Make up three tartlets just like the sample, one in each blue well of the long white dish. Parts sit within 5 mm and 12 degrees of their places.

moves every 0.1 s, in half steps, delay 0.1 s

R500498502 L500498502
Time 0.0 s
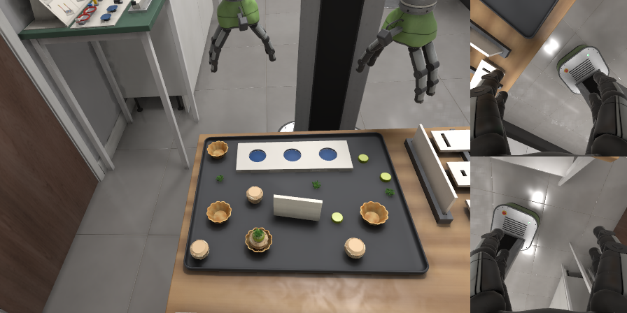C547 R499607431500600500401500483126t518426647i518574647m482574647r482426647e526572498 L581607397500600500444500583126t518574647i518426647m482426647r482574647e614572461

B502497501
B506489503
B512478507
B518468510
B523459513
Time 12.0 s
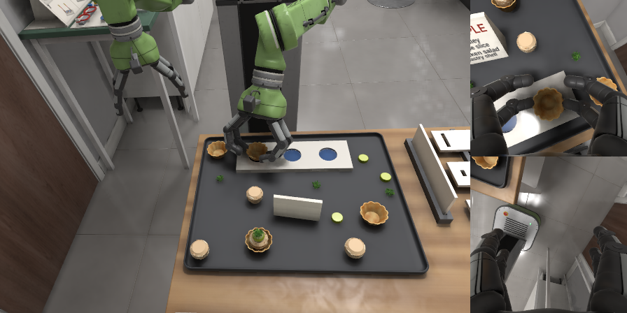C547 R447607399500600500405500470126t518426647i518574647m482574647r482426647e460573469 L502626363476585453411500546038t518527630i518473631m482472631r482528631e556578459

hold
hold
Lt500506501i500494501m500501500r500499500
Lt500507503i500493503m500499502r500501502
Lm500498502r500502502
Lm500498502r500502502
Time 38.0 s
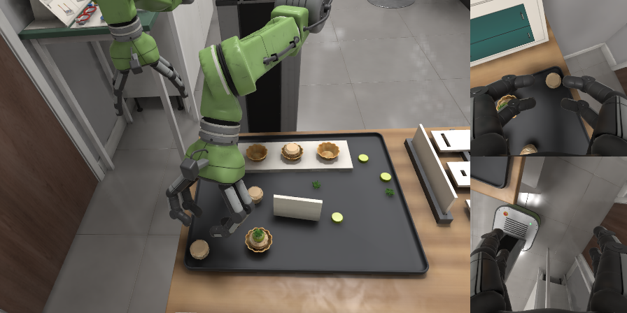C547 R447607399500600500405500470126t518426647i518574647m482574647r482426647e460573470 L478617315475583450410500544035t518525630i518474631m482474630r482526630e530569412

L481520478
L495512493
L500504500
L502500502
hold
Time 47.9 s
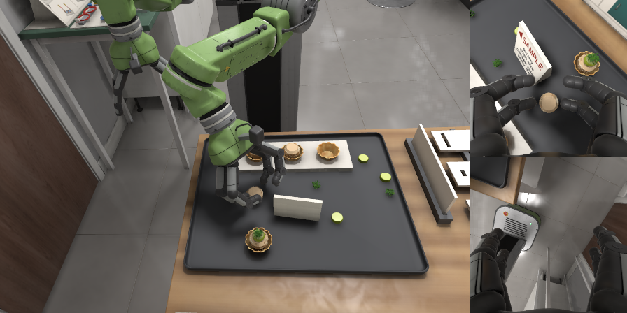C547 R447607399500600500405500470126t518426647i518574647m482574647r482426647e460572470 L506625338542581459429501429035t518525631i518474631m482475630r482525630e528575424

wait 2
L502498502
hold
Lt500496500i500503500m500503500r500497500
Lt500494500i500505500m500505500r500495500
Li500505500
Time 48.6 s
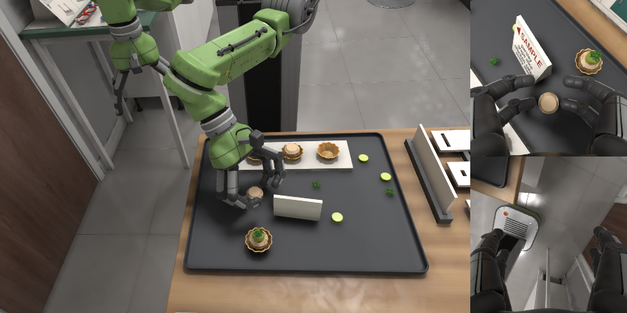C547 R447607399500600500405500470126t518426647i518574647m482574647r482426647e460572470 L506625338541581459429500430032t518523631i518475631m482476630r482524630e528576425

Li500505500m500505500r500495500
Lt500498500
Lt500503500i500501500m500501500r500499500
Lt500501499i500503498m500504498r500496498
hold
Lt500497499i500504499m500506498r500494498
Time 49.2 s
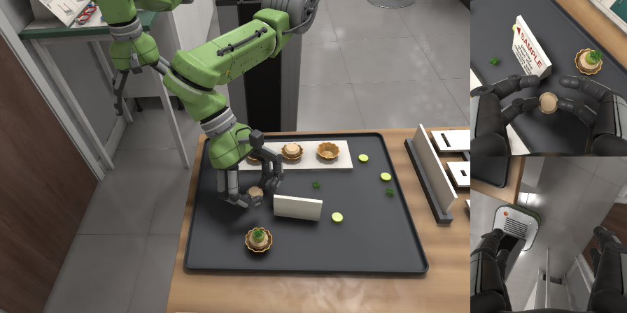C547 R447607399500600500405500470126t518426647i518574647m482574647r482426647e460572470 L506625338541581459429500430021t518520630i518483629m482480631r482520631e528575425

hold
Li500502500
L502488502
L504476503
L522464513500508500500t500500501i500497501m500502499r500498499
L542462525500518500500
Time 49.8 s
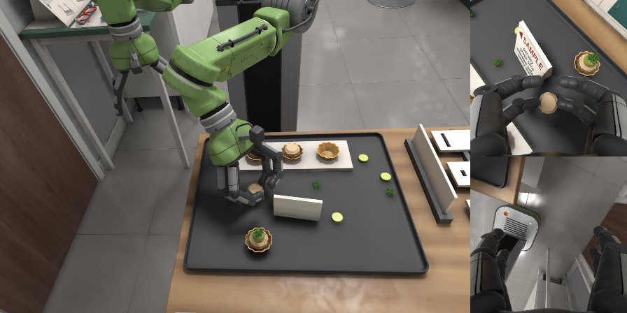C547 R446607399500600500405500470126t518426647i518574647m482574647r482426647e460572470 L507621339540581458427500431017t518518630i518485629m482480631r482520631e529576426

L561468538500528502500r500497499
L572474545500534502500m500503499
L581482548502536500500i500499501
L581490546502536498500r500496499
L577496546502536500500m500504499
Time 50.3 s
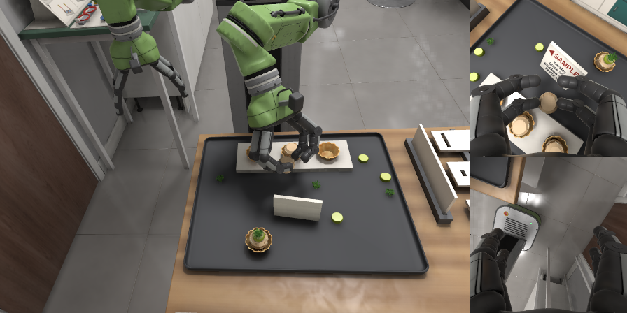C547 R447607399500600500405500470126t518426647i518574647m482574647r482426647e460572470 L525615349525582448410500456020t518518630i518482631m482480631r482520631e548583445

L575500547502534500500
L570504543502532498500m500505499
L564508540502528498500m500505498r500495498
L546510530500522500500
L529512518500514500500m500505498
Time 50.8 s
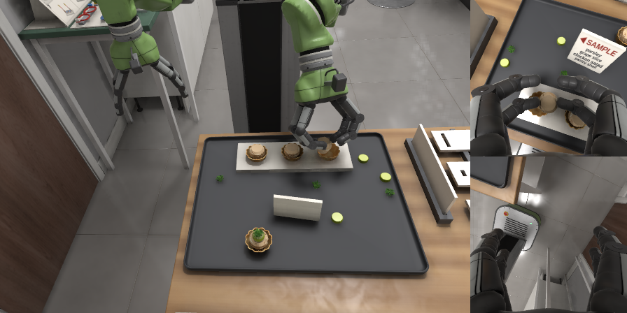C547 R447607399500600500405500470126t518426647i518574647m482574647r482426647e460572469 L541616359511583445402500480020t518518630i518482631m482480632r482520631e558586461

L513508510m500506497
Lr500494497
L500500502
hold
Lm500507497r500493497
hold
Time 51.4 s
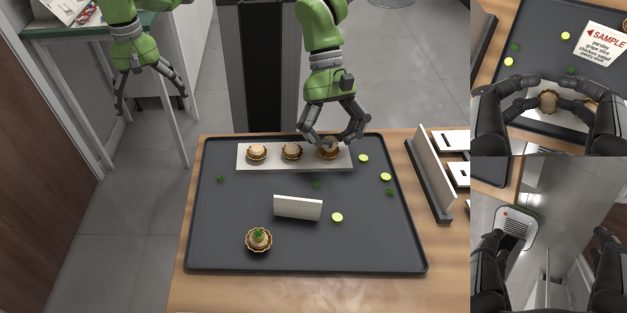C547 R447607399500600500405500470126t518426647i518574647m482574647r482426647e460572469 L543618360509583444401500484020t518518630i518482631m482480631r482520631e560586466

L500506502m500507496
L500520502
L500528502m500508496r500492496
L502522502
L500512502m500508496
L500504502
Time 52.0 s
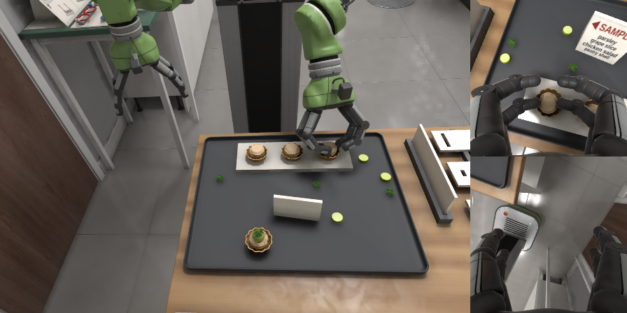C547 R447607399500600500405500470126t518426647i518574647m482574647r482426647e460572469 L543623360509583445401500484020t518518630i518482631m482480631r482520631e560588467

Lr500491496
Lm500509496
hold
Lr500491495
Lt500503500i500497500m500506496r500494496
Lt500507500i500493500m500501496r500499496
Lm500500496r500500496
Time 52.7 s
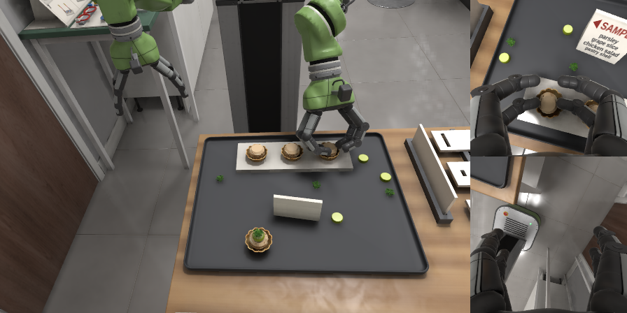C547 R447607399500600500405500470126t518426647i518574647m482574647r482426647e460572469 L543623360509583445401500484023t518520630i518480631m482480631r482520630e560588467

Lm500499497r500501497
Lm500498499r500502499
Lm500498500
Lm500496502r500504502
Lm500496503r500504503
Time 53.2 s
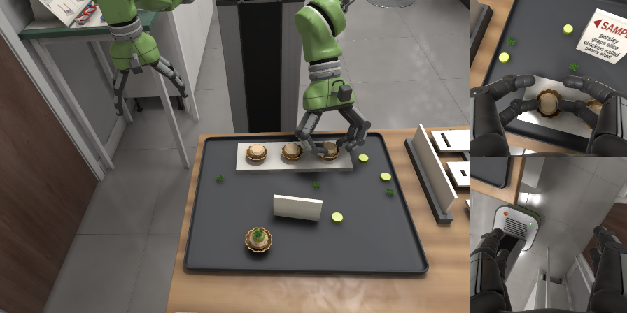C547 R447607399500600500405500470126t518426647i518574647m482574647r482426647e460572469 L543623360509583444401500484034t518525630i518475631m482478628r482522627e560588467

L500496502
L500480502
L500468502
L500474502
hold
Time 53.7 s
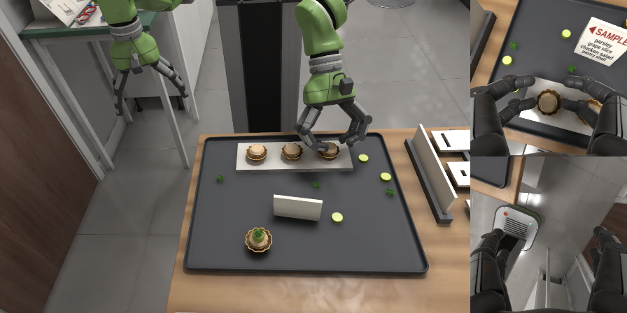C547 R447607399500600500405500470126t518426647i518574647m482574647r482426647e460572469 L543619360509583444401500484034t518525630i518475631m482475630r482525630e560587466

hold
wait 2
L506496501500494500500t500496500i500503499m500502500r500498500
L510492501500486500500t500497500i500502499
L516492500502478502500t500496499i500505498m500504499r500496499
L522492499502470502500t500498500i500503500m500503500r500497500
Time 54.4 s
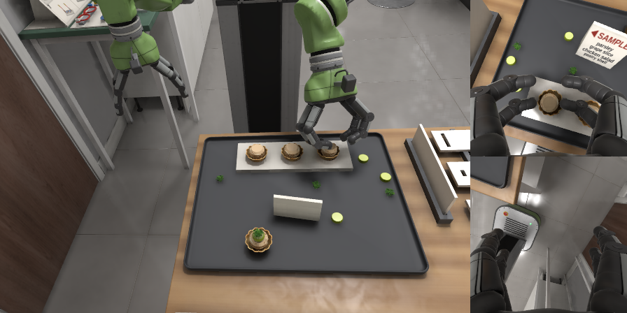C547 R447607399500600500405500470126t518426647i518574647m482574647r482426647e460572469 L544618360511583445402500480030t518523630i518476630m482476630r482524630e560587465

L526494499504464501500t500500499i500502499m500502499r500498499
L526496501504462499500t500501501i500500501m500501501r500499501
L528498500504462499500t500501500i500501500m500502500r500498500
L526498501502462502500t500498499i500504499m500504499r500496499
L528500500502460502500t500499500i500501500m500501500r500499500
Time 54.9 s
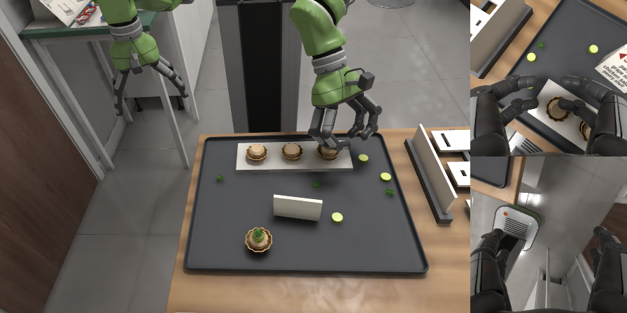C547 R447607399500600500405500470126t518426647i518574647m482574647r482426647e460572469 L552617360528585455415500448026t518522630i518479630m482479630r482521630e558585458

L528502500504460501500i500499501m500499501r500501501
L526504501504462501500m500498501
L526506501502462502500
L527510503503462504500
L527512503503462504500
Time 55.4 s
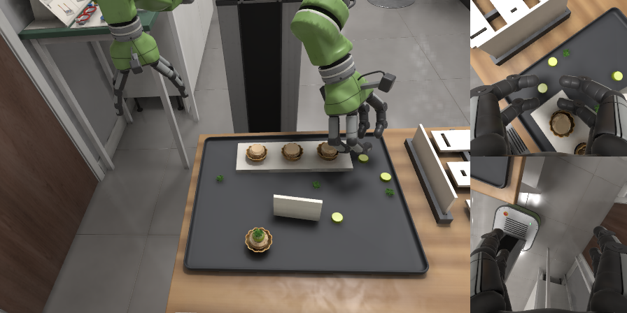C547 R447607399500600500405500470126t518426647i518574647m482574647r482426647e460572469 L559619360540586469439500421025t518521630i518479630m482479631r482521631e556584450

L523516503502464502500
L520520501500468502500
L516522502500478502500
L510522503500486502500
L504514503
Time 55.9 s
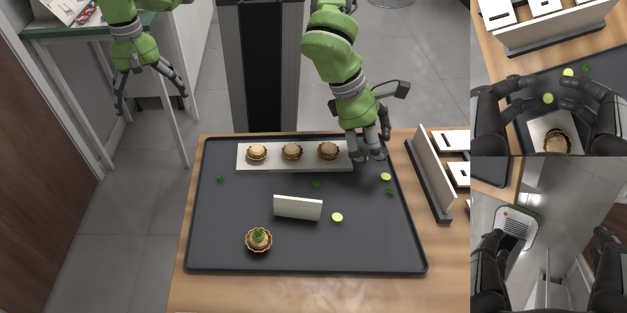C547 R447607399500600500405500470126t518426647i518574647m482574647r482426647e460572470 L565624360544588482462500407025t518521630i518479631m482479631r482521631e555584445

L500504502500498500500
hold
hold
hold
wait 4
L500514500
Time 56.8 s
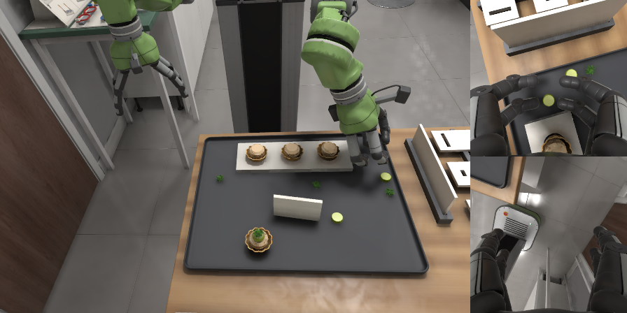C547 R447607399500600500405500470126t518426647i518574647m482574647r482426647e460572469 L565625361544588483464500407025t518521630i518479631m482479631r482521631e555584445

L500528498
L500528500
L502520502
hold
hold
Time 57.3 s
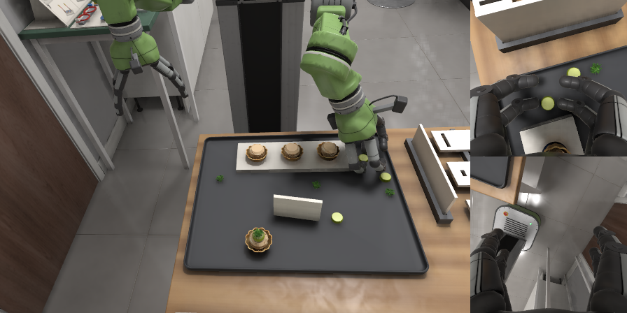C547 R447607399500600500405500470126t518426647i518574647m482574647r482426647e460572469 L565631360544588483464500407025t518521630i518479631m482479630r482520630e555586445

Lt500497500i500503500m500502500r500498500
Lt500494500i500505500m500505500r500495500
L500502502
Li500505500r500495500
Lt500502500i500501500m500500501r500500501
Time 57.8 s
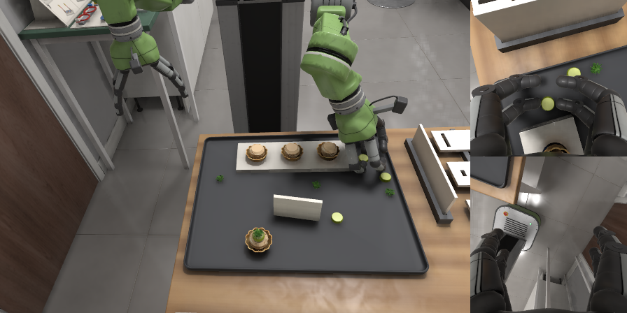C547 R447607399500600500405500470126t518426647i518574647m482574647r482426647e460572469 L565631360544588483464500407016t518515630i518483631m482483630r482517630e555586445

Lt500500499i500503498m500503499r500497499
Lt500499499i500504498m500505498r500496498
Lt500497499i500505498r500495498
Lm500505498r500495498
hold
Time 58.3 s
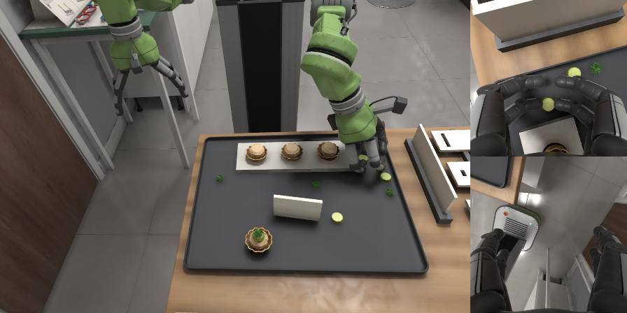C547 R447607399500600500405500470126t518426647i518574647m482574647r482426647e460572469 L565631360544588483464500407008t518514629i518489628m482485629r482515629e555586445

hold
Lm500504499
L500498502
L500488502r500496499
L500476502500502500500
L492466501500510500500
L486462502500520500500t500500501i500496502m500501501r500499501
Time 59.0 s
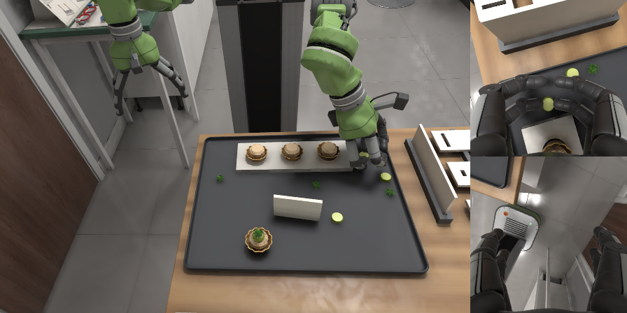C547 R447607399500600500405500470126t518426647i518574647m482574647r482426647e460572469 L564627360544588482461500408007t518513629i518490628m482485630r482515630e555585445

L478464503500528500500
L474470503500534500500i500497502
L474474501500536500500m500502500r500498500
L474478503500536500500r500497500
L472482504500536500500m500503500
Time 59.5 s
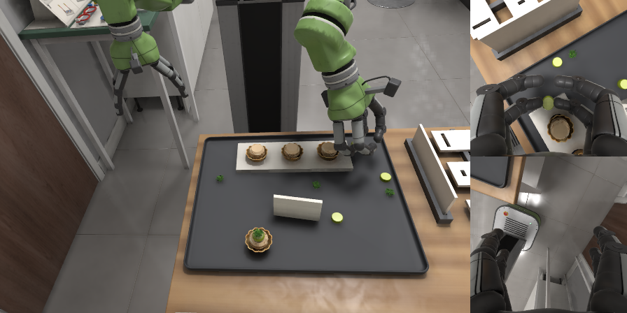C547 R447607399500600500405500470126t518426647i518574647m482574647r482426647e460572469 L558619360536588470436500423011t518513630i518486630m482485631r482515631e556584451

L472486504500536500500m500503499
L472488502500536500500r500497499
L472490504500536500500m500504498
L472492504500536502500r500496498
L472496504500536502500
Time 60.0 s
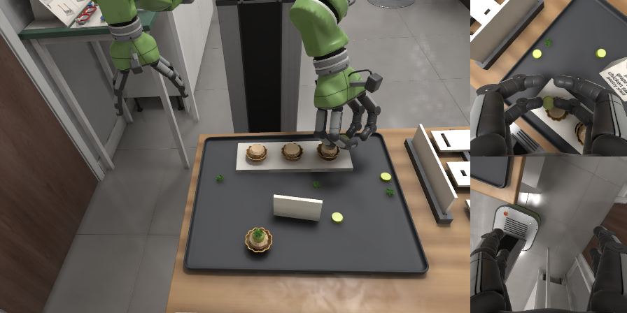C547 R447607399500600500405500470126t518426647i518574647m482574647r482426647e460572469 L549617360524588460414500449011t518513630i518486631m482485631r482515632e557584456

L474502503498532500500
L476508505500528500500m500504498r500496498
L482512504500522500500r500496497
L490514503500516500500
L496508503
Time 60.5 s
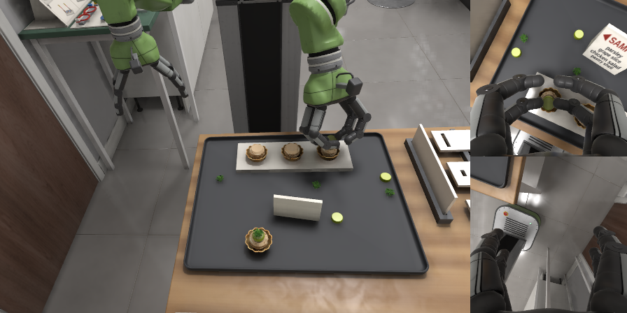C547 R447607399500600500405500470126t518426647i518574647m482574647r482426647e460572469 L544619361515588455405501470011t518513630i518486631m482485631r482514631e558585459

L498502502m500504497r500496498
Lm500505497
hold
hold
L502506502
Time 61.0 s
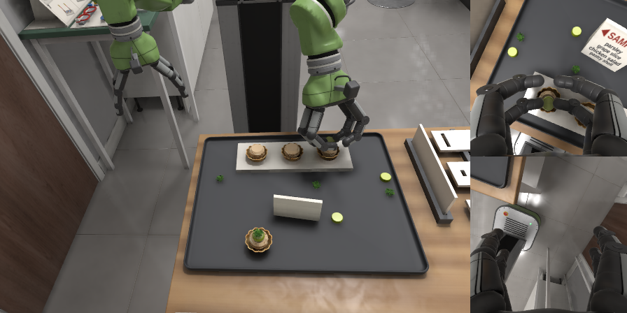C547 R447607399500600500405500470126t518426647i518574647m482574647r482426647e460572469 L543619361514588455404501471011t518513630i518486631m482486630r482514631e558585459

L503514504r500495498
L501514504
L500508502
hold
L500500502
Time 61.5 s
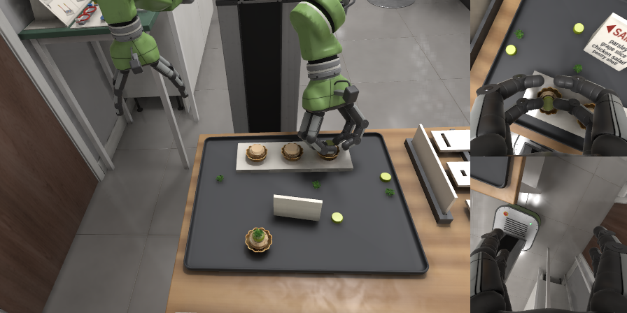C547 R447607399500600500405500470126t518426647i518574647m482574647r482426647e460572469 L544622361514588455404501471011t518513630i518486631m482486630r482514631e558586460

hold
Lm500505498
Lt500503500i500497500m500502498r500498498
Lt500508500i500493500m500496498r500504498
Li500493500m500495498r500505498
Lm500495499r500506499
Lm500496501r500504501
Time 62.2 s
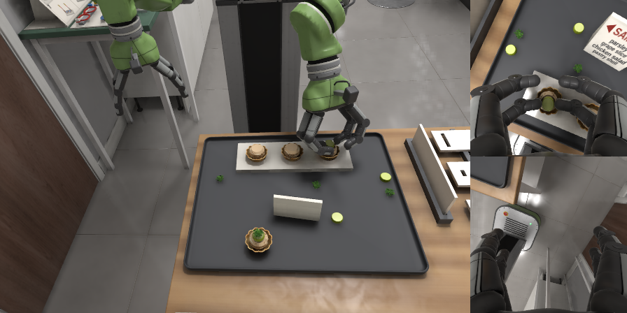C547 R447607399500600500405500470126t518426647i518574647m482574647r482426647e460572469 L544622361514588455404501471024t518521630i518480631m482482629r482518629e558586460

Lm500497502r500503502
hold
hold
L500486502t500497500i500502500m500502500r500498500
L502474500i500503499m500503499r500497499
L513474494500490500500i500502500m500502500r500498500
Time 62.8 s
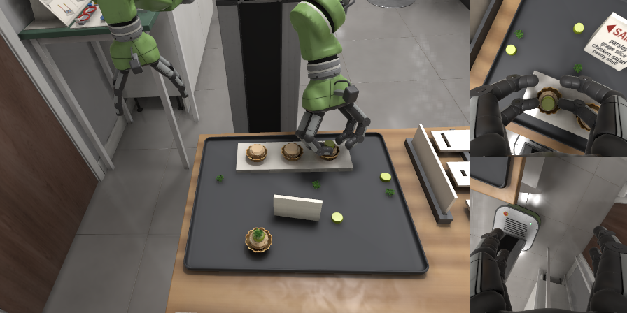C547 R447607399500600500405500470126t518426647i518574647m482574647r482426647e460572469 L544620361514588455404500471024t518520630i518480631m482480630r482520630e558585459

L527482488498478500500i500502499m500502499r500498499
L536490483498470500500t500497499i500505498m500504498r500496498
L544496478500466500500t500501500i500501500m500501500r500499500
L546500478500464500500t500500501i500499501m500499501r500501501
L546504478498464498500t500501501
